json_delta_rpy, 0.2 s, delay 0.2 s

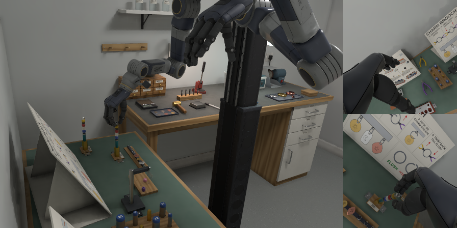R 439 -104 162, 0 -1 -100, 97 23 -1, 17, tips 14 30 125, 24 62 126, 7 63 126, -10 41 58, -22 41 54. L 383 419 515, 0 0 -100, -100 0 0, 96, tips 15 12 123, 21 -106 124, 4 -106 125, -13 -107 122, -28 -104 102. Base. Camera 753 922 617, -45 -82 -36, -88 47 5

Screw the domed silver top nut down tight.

{"right": {"position": {"x": 1.0, "y": -0.4, "z": 0.4}, "rotation": {"roll": 0.0, "pitch": 0.1, "yaw": 21.0}, "grip": 0.19, "ring": {"ring_x": 0.1, "ring_y": -1.0, "ring_z": 1.4}, "little": {"little_x": 0.4, "little_y": 0.1, "little_z": 1.8}}, "left": {"position": {"x": 0.0, "y": 0.3, "z": -0.1}}}
